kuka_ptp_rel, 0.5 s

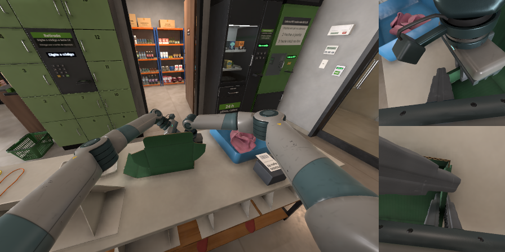R joints 87 23 -103 79 89 -76 -123, 680 -119 15, 0 0 -100, 1 -100 0, 10. L joints 77 4 -79 41 119 -71 -83, 740 -115 93, -16 -72 -68, -96 29 -7, 0. Torso joints 696. Base. Camera 138 -16 621, 82 -14 -56, -17 -99 0

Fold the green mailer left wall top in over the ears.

R: PTP_REL {A1 0.63, A2 0.07, A3 0.41, A4 0.28, A5 0.38, A6 -0.74, A7 0.09}
R: GRIP(10.1)
L: PTP_REL {A1 0.00, A2 0.07, A3 -0.01, A4 0.17, A5 -0.02, A6 0.06, A7 0.09}
L: GRIP(0.1)
